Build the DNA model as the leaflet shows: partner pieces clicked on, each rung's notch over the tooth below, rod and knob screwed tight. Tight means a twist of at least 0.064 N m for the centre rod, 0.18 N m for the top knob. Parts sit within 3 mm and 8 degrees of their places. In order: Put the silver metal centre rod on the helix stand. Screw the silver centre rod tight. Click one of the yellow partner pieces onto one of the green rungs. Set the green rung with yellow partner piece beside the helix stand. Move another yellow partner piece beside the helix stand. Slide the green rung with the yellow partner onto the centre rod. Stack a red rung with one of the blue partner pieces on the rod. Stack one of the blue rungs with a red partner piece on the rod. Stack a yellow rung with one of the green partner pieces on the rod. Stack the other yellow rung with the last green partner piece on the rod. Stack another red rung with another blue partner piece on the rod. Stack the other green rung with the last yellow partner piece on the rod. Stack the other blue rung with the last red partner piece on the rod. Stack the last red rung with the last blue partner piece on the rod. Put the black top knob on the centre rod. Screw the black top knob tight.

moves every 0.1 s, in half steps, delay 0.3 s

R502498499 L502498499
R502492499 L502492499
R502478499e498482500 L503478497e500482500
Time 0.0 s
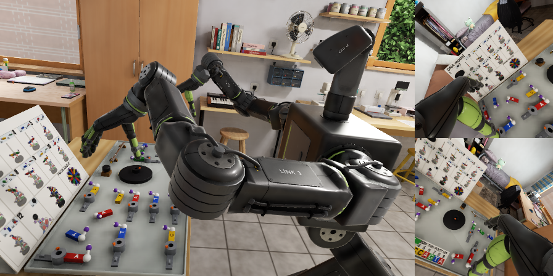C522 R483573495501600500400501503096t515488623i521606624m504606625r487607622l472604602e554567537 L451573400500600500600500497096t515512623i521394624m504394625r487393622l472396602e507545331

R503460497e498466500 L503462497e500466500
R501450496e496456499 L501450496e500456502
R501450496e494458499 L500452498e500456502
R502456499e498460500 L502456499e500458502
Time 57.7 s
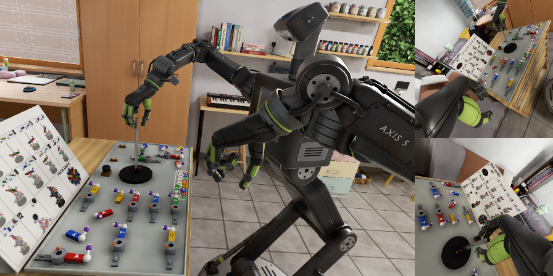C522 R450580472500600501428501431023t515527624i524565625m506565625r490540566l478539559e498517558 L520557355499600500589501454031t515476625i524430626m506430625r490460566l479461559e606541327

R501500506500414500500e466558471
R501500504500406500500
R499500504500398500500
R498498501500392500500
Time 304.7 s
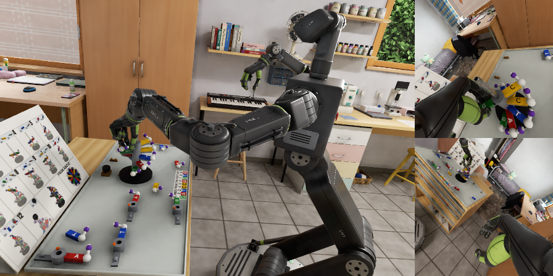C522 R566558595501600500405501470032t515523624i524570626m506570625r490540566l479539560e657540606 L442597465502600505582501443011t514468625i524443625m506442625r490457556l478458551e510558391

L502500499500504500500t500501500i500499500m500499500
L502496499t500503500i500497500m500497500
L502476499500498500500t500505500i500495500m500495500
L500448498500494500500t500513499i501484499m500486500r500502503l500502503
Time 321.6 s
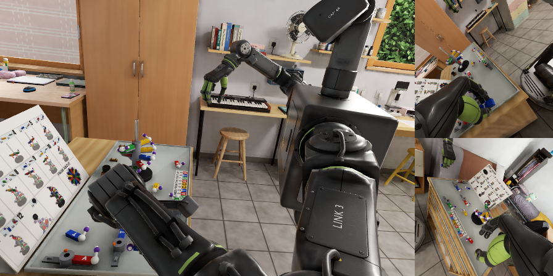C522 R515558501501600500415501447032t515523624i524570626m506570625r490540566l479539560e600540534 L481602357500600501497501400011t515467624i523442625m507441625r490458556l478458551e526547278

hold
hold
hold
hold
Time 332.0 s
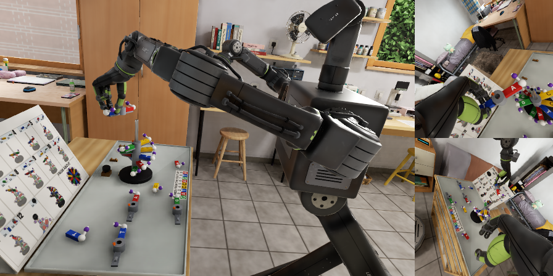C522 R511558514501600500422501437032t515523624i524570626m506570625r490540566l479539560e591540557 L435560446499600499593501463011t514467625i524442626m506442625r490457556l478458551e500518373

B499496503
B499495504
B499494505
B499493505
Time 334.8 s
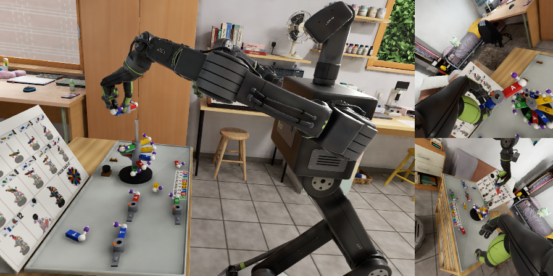C522 R506558527501600500430501428032t515523624i524570626m506570625r490540566l479539560e580540579 L439559450499600499597501475011t515468625i525443625m506442625r490457556l478458551e512518385

hold
hold
hold
B499499501
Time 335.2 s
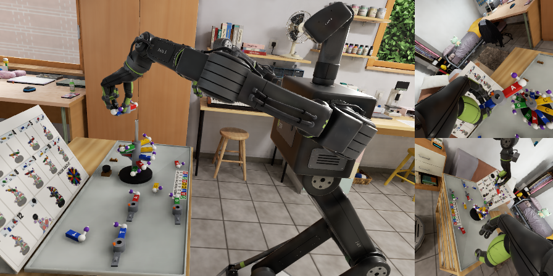C522 R505558528501600500431501427032t515523624i524570626m506570625r490540566l479539560e579540581 L439559450499600499597501476011t515468625i525443625m506442625r490457556l478458551e513518386

Lt504478492i497511496 B499498502
B499497503
B499496503
B499495503
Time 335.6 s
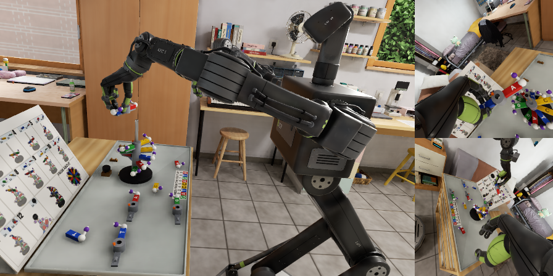C522 R505558527501600500431501427032t515523624i524570626m506570625r490540566l479539560e579540581 L439560450499600499597501476011t515468625i525443625m506442625r490457556l478458551e513518386

B500494504
B499493505
B499493505
B499492506
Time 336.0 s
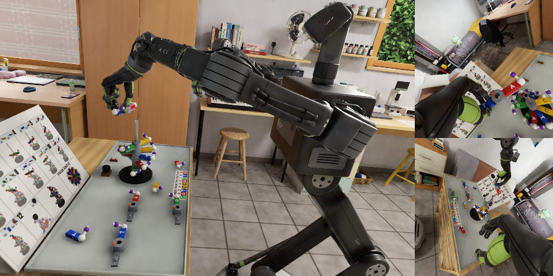C522 R505558529501600500432501427032t515523624i524570626m506570625r490540566l479539560e578540582 L439559451499600499597501477011t516467625i524442625m506442625r490457556l478458551e514518387

B499491507
B498491507
B498491507
B498490507
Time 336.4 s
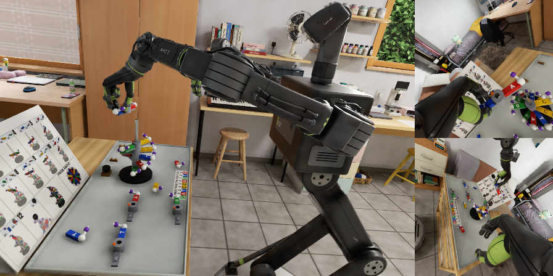C522 R504558530501600500433501426032t515523624i524570626m506570625r490540566l479539560e576540585 L440560451499600499598501478011t516467625i524442625m506442625r490457556l478458551e515518389

B498490507
Lt502478492i497512495 B498490508
B499490508
B499490508
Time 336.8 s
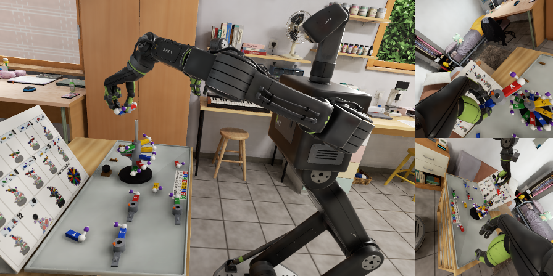C522 R503558532501600500435501424032t515523624i524570626m506570625r490540566l479539560e573540589 L440559452499600499598501480011t516467625i524442625m506442625r490457556l478458551e517518392

B498490508
B498489508
B498490507
B498490507
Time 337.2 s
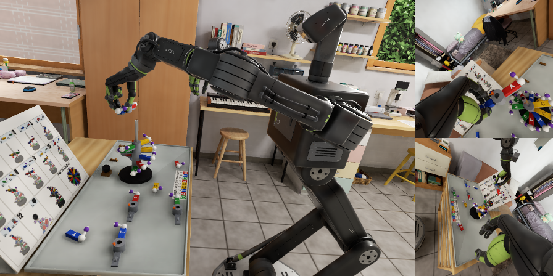C522 R501558535501600500437501423032t515523624i524570626m506570625r490540566l479539560e570540593 L441559453499600499599501483011t515467625i523442625m506442625r490457556l478458551e519518394

B499491507
Lt501479493 B499491507
B499492506
B499493505
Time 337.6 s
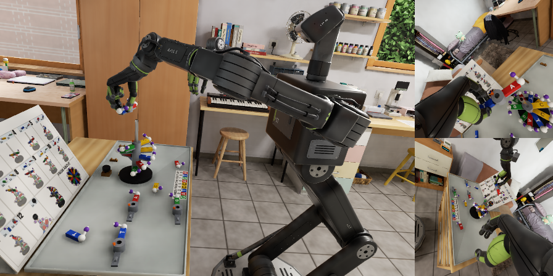C522 R500558537501600500438501421032t515523624i524570626m506570625r490540566l479539560e568540597 L441559454499600499599501485011t515467625i523442625m506442625r490457556l478458551e521518397

B499493505
B499494505
B499495504
B499496503
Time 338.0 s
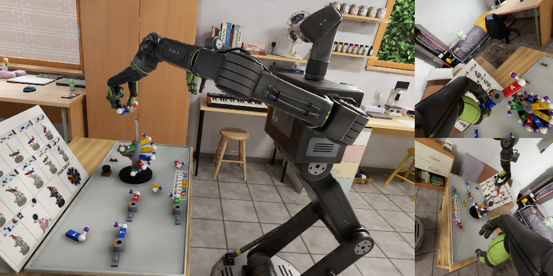C522 R498558539501600500440501420032t515523624i524570626m506570625r490540566l479539560e565540600 L442560454499600499599501487011t514468625i523442625m506442625r490457556l478458551e522518399

B499496502
B499497502
hold
hold
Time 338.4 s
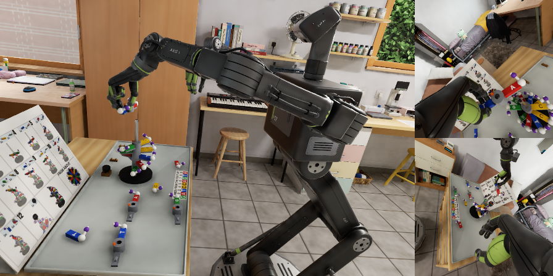C522 R498558540501600500441501419032t515523624i524570626m506570625r490540566l479539560e564540602 L442560455499600499599501488011t514468625i523442625m506442625r490457556l478458551e523518400

hold
B500499501
B500497502
B500496503
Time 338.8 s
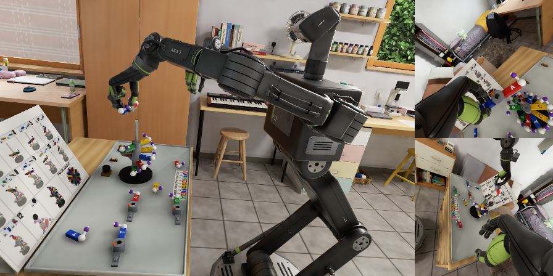C522 R498558540501600500441501419032t515523624i524570626m506570625r490540566l479539560e563540602 L442559455499600499599501489011t514468625i523442625m506442625r490457556l478458551e524518401

B499496503
B499495504
B499494504
B499493505
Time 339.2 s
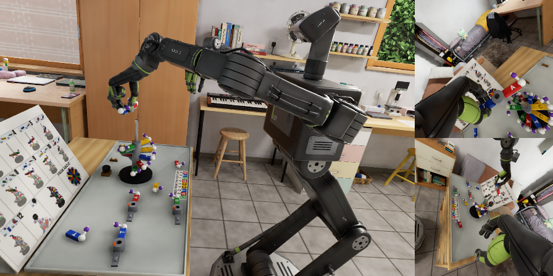C522 R497558541501600500442501419032t515523624i524570626m506570625r490540566l479539560e563540603 L442560455499600499599501489011t514468625i523442625m506442625r490457556l478458551e524518402

B499493506
B499492506
B498491506
B498491507
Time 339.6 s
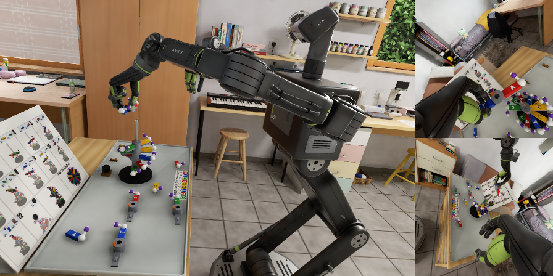C522 R496558542501600500443501418032t515523624i524570626m506570625r490540566l479539560e561540605 L442559456499600499600501490011t514468625i523442625m506442625r490457556l478458551e525518403

B498491508
B498490508
B499490507
B499490507
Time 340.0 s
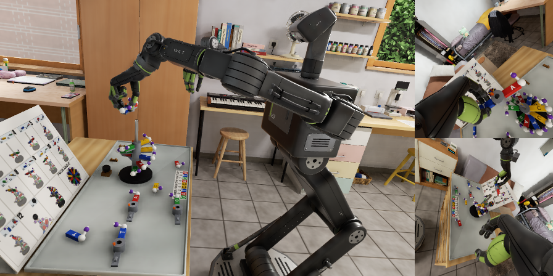C522 R495558544501600500444501417032t515523624i524570626m506570625r490540566l479539560e559540608 L443560457499600499600501492011t514468625i523442625m506442625r490457556l478458551e526518406

B498489508
B498489508
B498490508
Lt502478492i499511496 B498490508
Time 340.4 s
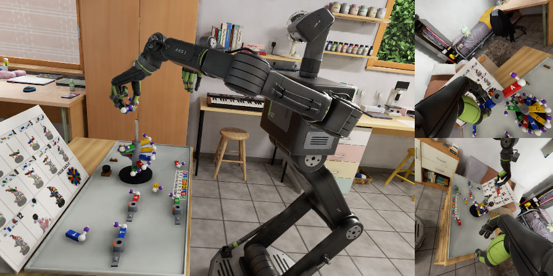C522 R493558546501600500446501416032t515523624i524570626m506570625r490540566l479539560e555540612 L443559457499600499600501495011t514468625i523442625m506442625r490457556l478458551e528518408

B499490507
B499491507
B498491507
B498491506
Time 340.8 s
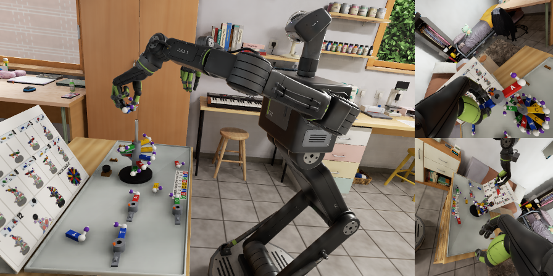C522 R492558548501600500448501414032t515523624i524570626m506570625r490540566l479539560e552540615 L444559458499600499600501497011t514468625i524442625m506442625r490457556l478458551e530518411

B499492506
B499493505
B499494505
B499495504
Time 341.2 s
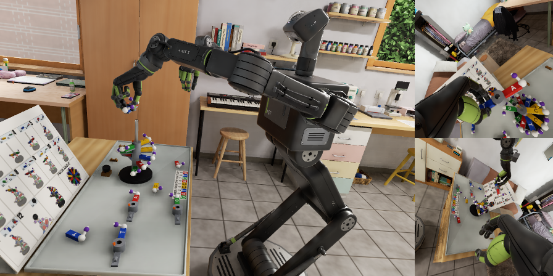C522 R490558550501600500450501413032t515523624i524570626m506570625r490540566l479539560e549540619 L444560459499600499600501499011t514468625i525443625m506442625r490457556l478458551e531518414

B499495504
B499496503
B500497502
hold
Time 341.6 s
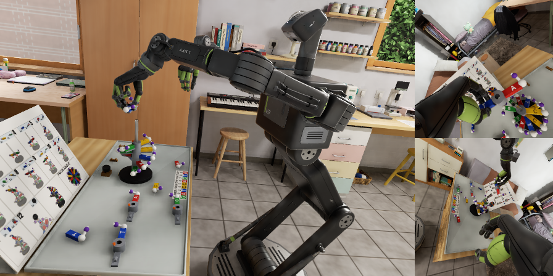C522 R489558551501600500452501413032t515523624i524570626m506570625r490540566l479539560e547540621 L444560459499600499600501501011t514468625i525443625m506442625r490457556l478458551e532518416

hold
B499497503
B498491507
B498488509
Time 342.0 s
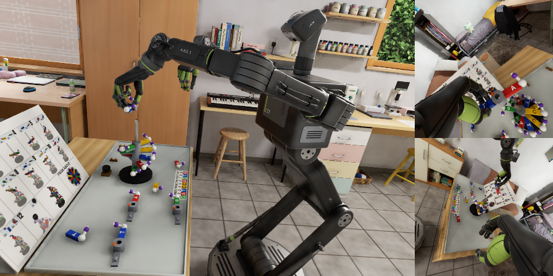C522 R488558552501600500452501412032t515523624i524570626m506570625r490540566l479539560e546540622 L444559460499600499600501501011t514468625i525443625m506442625r490457556l478458551e532518417

B499491506
hold
hold
hold
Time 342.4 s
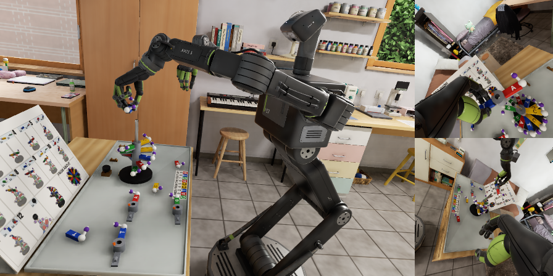C522 R487558552501600500454501411032t515523624i524570626m506570625r490540566l479539560e544540624 L445559460499600499600501503011t514468625i525443625m506442625r490457556l478458551e533518419

hold
hold
Lt503478492
hold
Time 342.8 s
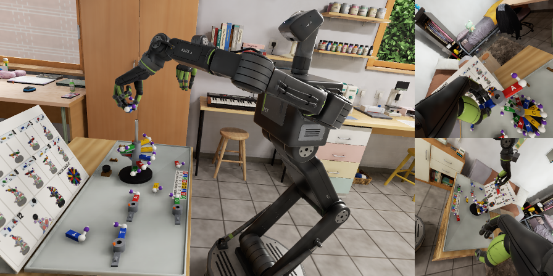C522 R487558553501600500454501411032t515523624i524570626m506570625r490540566l479539560e542540624 L444560460499600499600501504011t514468625i525443625m506442625r490457556l478458551e533518419

hold
hold
hold
L508514500
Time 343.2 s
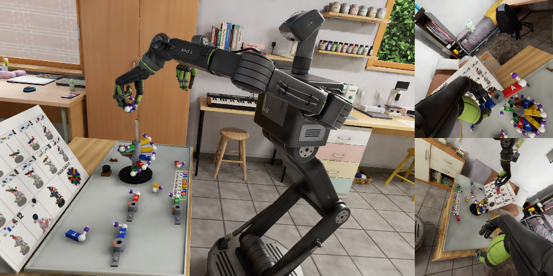C522 R487558554501600500454501411032t515523624i524570626m506570625r490540566l479539560e543540625 L445559461499600498600501503011t515468625i525443625m506442625r490457556l478458551e533518420

L510528500
L507528496
L501520494
L499514496
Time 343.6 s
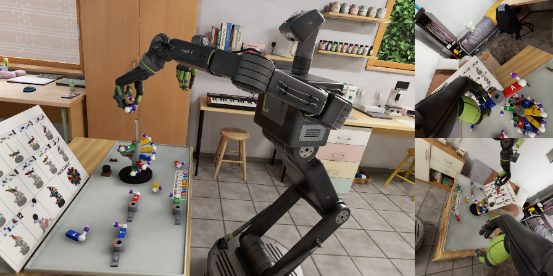C522 R487558553501600500454501411032t515523624i524570626m506570625r490540566l479539560e543540624 L445561461499600499600501503011t515468625i525442625m506442625r490457556l478458551e533518419

L501510496
L502504499
hold
hold
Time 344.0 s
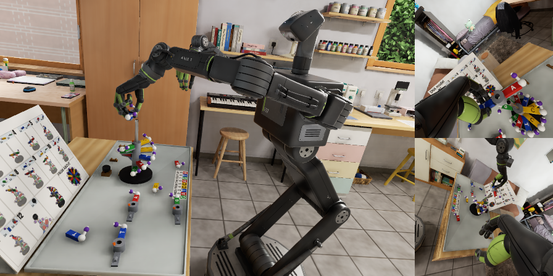C522 R487558553501600500454501411032t515523624i524570626m506570625r490540566l479539560e543540624 L445566460499600499600501504011t515468625i525442625m506442625r490457556l478458551e533521417

L515498508501500502500
L523498516501498504500
L519502513
L513506507
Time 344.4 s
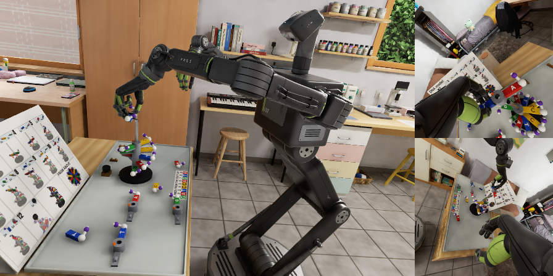C522 R487558553501600500454501411032t515523624i524570626m506570625r490540566l479539560e543540624 L445567460499600499600501504011t515468625i525442625m506442625r490457556l478458551e533522417

L506510501
L502514499
R502498499 L502520499498500500500
L504526499496500499500
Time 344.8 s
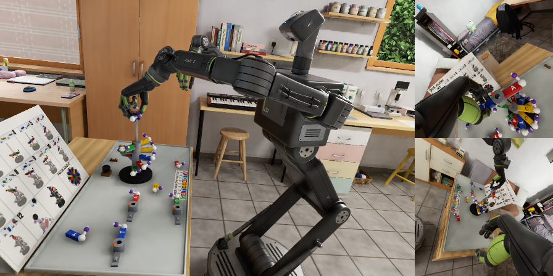C522 R487558553501600500454501411032t515523624i524570626m506570625r490540566l479539560e543540624 L448568463498600499600502504011t515468625i525442625m506442625r490457556l478458551e534521416

L504536501e494510507
L502546500e495516503
L504550499e494522501
L504548499
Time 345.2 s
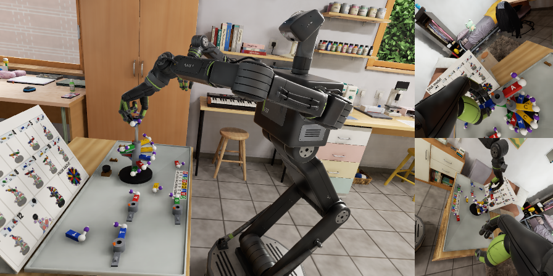C522 R487558553501600500454501411032t515523624i524570626m506570625r490540566l479539560e543540624 L448573463498600497600502504011t515468625i525442625m506442625r490457556l478458551e533523416

L502540499502500500500
L502536499504500501500t504478492
L502530499506500501500
L505524497508500502500
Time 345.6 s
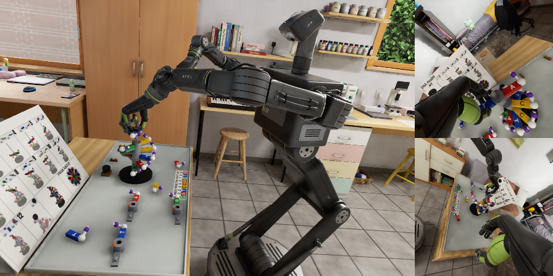C522 R487558553501600500454501411032t515523624i524570626m506570625r490540566l479539560e543540624 L448584463498600497600502505011t515467625i525442625m506442625r490457556l478458551e532527416

L504512499506500501500
L502504499
hold
hold
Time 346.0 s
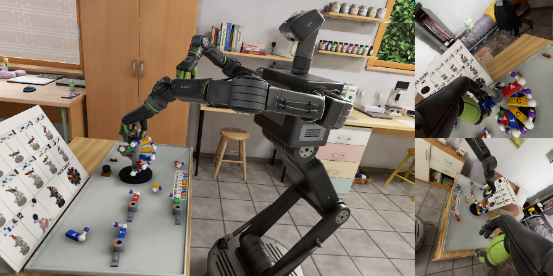C522 R487558553501600500454501411032t515523624i524570626m506570625r490540566l479539560e543540625 L448591463498600501600502505011t515467625i525442625m506442625r490457556l478458551e532532414

L502500500500504500500t502483495i498509497m500507497
L502500500500506500500t501494499i499503499m500503499
Lt500501500i500499500m500499500
L504496499t500503500i500497500m500497500
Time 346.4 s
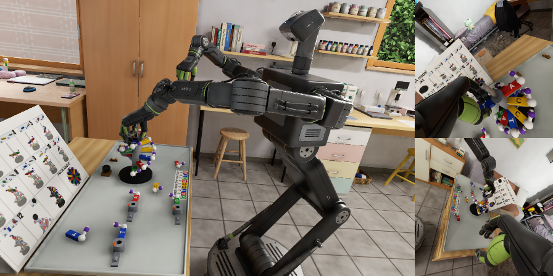C522 R487558553501600500454501411032t515523624i524570626m506570625r490540566l479539560e543540625 L448592463497600502600502505011t515467625i525442625m506442625r490457556l478458551e532532413

L504476499500498500500t500504500i500495500m500495500
L507448498500496500500t500509499i500488500m500489500r500501502l500502504
L526424488t500506499i499490500m500491500r500502506l500501503e516452485
L551416476i499494500r500502506l501502506
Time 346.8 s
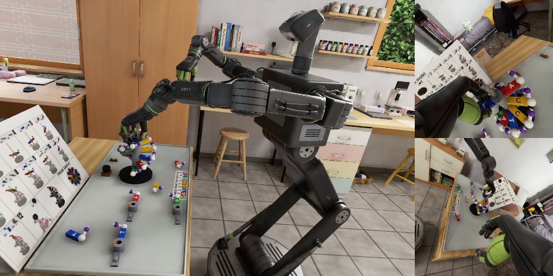C522 R487558553501600500454501411032t515523624i524570626m506570625r490540566l479539560e543540624 L448592463498600502600502502015t515470625i525440625m506440625r490457556l478458551e532532413

L579444464m500499500r500501502l501501503
L596490462499502498500r500500502l500500503
L582550475499504498500r500500502l500500502
L557598494t500499500e511536472
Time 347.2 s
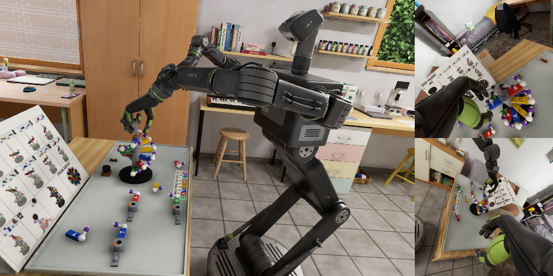C522 R487558553501600500454501411032t515523624i524570626m506570625r490540566l479539560e543540625 L454578461497600502600503504032t515477624i524430625m506430625r490459561l478460555e537523408

L536622505499502496500r500500502l500500502e491550494
L519624507499504496500r500500502e485560501
L508612502r500500502l501500501e487560503
L500594492500502500500e491554504
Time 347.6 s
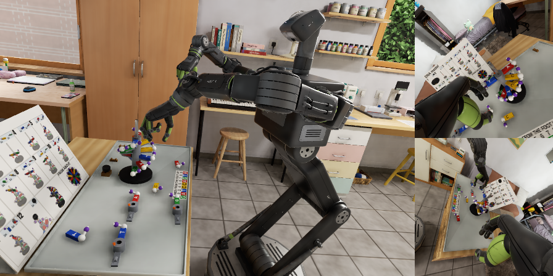C522 R487558553501600500454501411032t515523624i524570626m506570625r490540566l479539560e543540624 L471586456498600501600502502032t515477624i524430625m506430625r490460564l478460558e544525397

L495562488
L495536488
L494518490
L498512493
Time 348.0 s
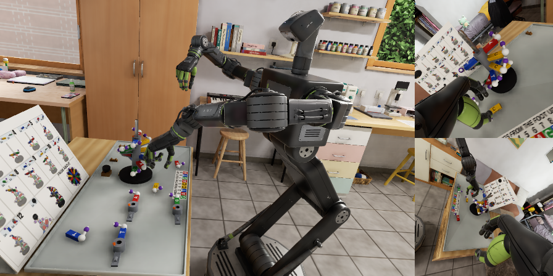C522 R487558553501600500454501411032t515523624i524570626m506570625r490540566l479539560e543541624 L472611456500600501600500500031t515476624i524430625m506430625r490460566l479460559e541538397

hold
L500500498
hold
hold
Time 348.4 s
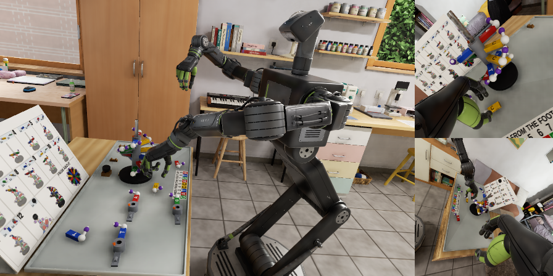C522 R487558553501600500454501411032t515523624i524570626m506570625r490540566l479539560e543541624 L471617454500600501600500500031t515476624i524430625m506430625r490460566l479460559e541542398

L502522499t500501500
L502544499500502500500t500495499i500503499m500503499
L502546499t500498500i500503500m500502500
L500536498t500494499i500503499m500503499r500500499l500500499
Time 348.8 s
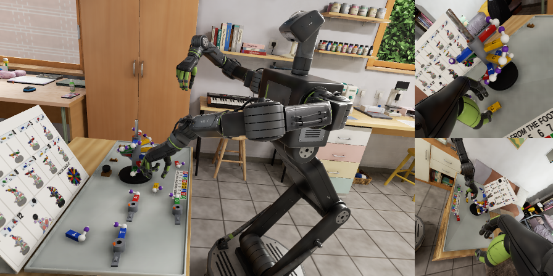C522 R487558553501600500454501411032t515523624i524570626m506570625r490540566l479539560e543541624 L470618454499600501600501500031t515476624i524430625m506430625r490460566l479460559e541542398

L500524498t501487497i499506499m500506498r500500497l500500497e496512507
L504514499t500503500i500499500m500499500r500500501l500501500
L504506499t500499500i500501500m500501500r500500501
L502502499t499508502i501497501m500497501r500500502l500500502
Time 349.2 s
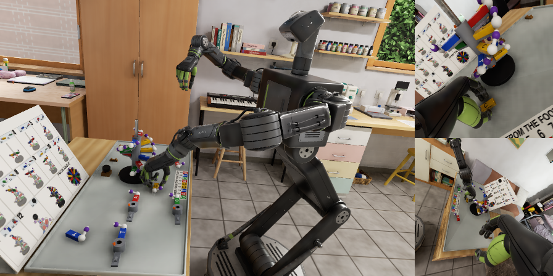C522 R487558553501600500454501411032t515523624i524570626m506570625r490540566l479539560e543541624 L470627454500600501600500499026t515473624i524433625m506432625r490460566l479460559e540549399

Lm500498501
Li500497501m500498501
Lt500499501i500502501m500504501
Lt500498501i500503501
L502500499t500497500i500504500m500505500
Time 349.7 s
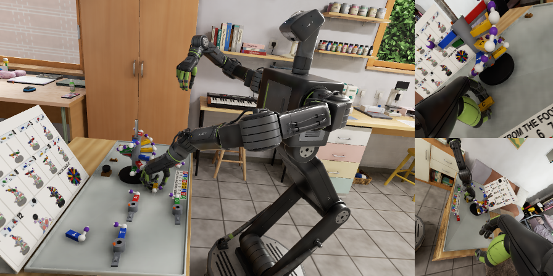C522 R487558553501600500454501411032t515523624i524570626m506570625r490540566l479539560e543540625 L470629454500600501600500499023t515472623i524434625m506433625r490460566l479461560e540549399

Lt500495500i500506500m500506500
Lt500495500i500507500m500506500
Lt500496500m500505500
Lt500501500i500509499m500501499
